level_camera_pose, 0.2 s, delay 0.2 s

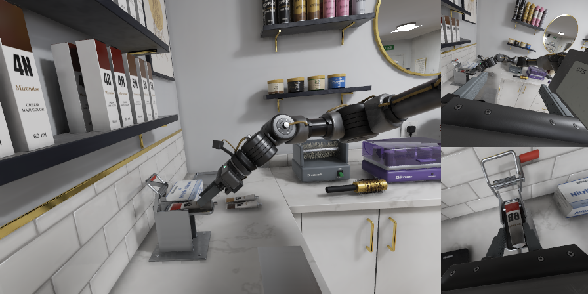R -72 264 598, -78 62 5, 7 1 100, 36. L 181 -32 45, 17 7 98, 99 -3 -16, 110. Camera 414, -2 20 98, 100 9 0
R482566399422562505507501600036 L545492261517507598599497484110

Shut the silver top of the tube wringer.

R477554400418557502531541586036
